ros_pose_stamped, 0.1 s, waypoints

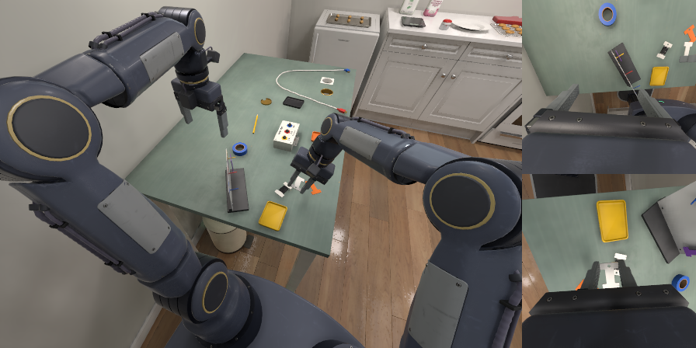R 436 127 80, -21 27 -94, -6 96 28, 34. L 377 394 254, 0 0 -100, 0 -100 0, 110. Camera 39 38 620, 55 30 -78, 48 -88 0
right_pose: {position: {x: 0.4365, y: 0.1275, z: 0.0797}, orientation: {x: 0.043, y: -0.984, z: -0.140, w: 0.101}}
right_gripper: {position: 0.0339}
left_pose: {position: {x: 0.3774, y: 0.3940, z: 0.2542}, orientation: {x: 1.000, y: 0.000, z: -0.001, w: 0.001}}
left_gripper: {position: 0.1100}

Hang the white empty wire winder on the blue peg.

right_pose: {position: {x: 0.4222, y: 0.1471, z: 0.0850}, orientation: {x: -0.033, y: -0.966, z: -0.195, w: 0.165}}
right_gripper: {position: 0.0250}
left_pose: {position: {x: 0.3772, y: 0.3941, z: 0.2541}, orientation: {x: 1.000, y: 0.000, z: 0.000, w: 0.000}}
